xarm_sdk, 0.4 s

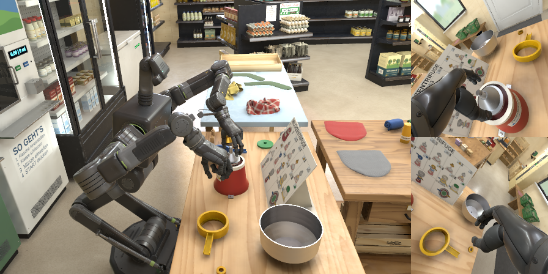R 460 -361 301, 0 0 -100, 99 17 0, 26, tips 15 26 124, 24 67 126, 6 67 125, -10 40 66, -21 39 60. L 441 -1 190, 8 -7 -99, -77 64 -10, 79, tips 15 1 124, 24 -94 126, 7 -94 125, -10 -40 63, -22 -40 58. Base. Camera 678 -1235 922, -24 85 -47, 97 25 -4
right.set_servo_cartesian([459.6, -361.1, 300.8, -179.8, -0.1, 99.8])
right.set_gripper_position(229)
right.move_thumb(15.2, 26.2, 124.1)
right.move_index(23.7, 67.3, 125.5)
right.move_middle(6.5, 66.9, 125.0)
right.move_ring(-9.6, 40.4, 66.1)
right.move_little(-21.0, 38.9, 59.9)
left.set_servo_cartesian([441.0, -1.4, 189.9, -174.2, -0.2, -129.7])
left.set_gripper_position(702)
left.move_thumb(15.4, 0.7, 124.4)
left.move_index(23.5, -93.5, 125.5)
left.move_middle(6.6, -93.7, 125.0)
left.move_ring(-9.6, -40.1, 63.1)
left.move_little(-21.8, -39.7, 58.0)
base.move(0.0, 0.0, 0.0)

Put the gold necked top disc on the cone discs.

right.set_servo_cartesian([459.1, -361.6, 300.8, -179.8, -0.1, 99.8])
right.set_gripper_position(230)
right.move_thumb(15.1, 25.5, 124.3)
right.move_index(23.5, 68.0, 125.4)
right.move_ring(-9.7, 40.5, 65.8)
right.move_little(-21.2, 39.3, 59.5)
left.set_servo_cartesian([428.4, 47.0, 232.7, -175.3, -0.4, -129.7])
left.set_gripper_position(515)
left.move_thumb(15.5, -12.0, 124.5)
left.move_index(23.5, -82.1, 125.6)
left.move_middle(6.5, -81.1, 125.0)
left.move_ring(-9.6, -40.0, 66.1)
left.move_little(-20.8, -38.7, 60.0)
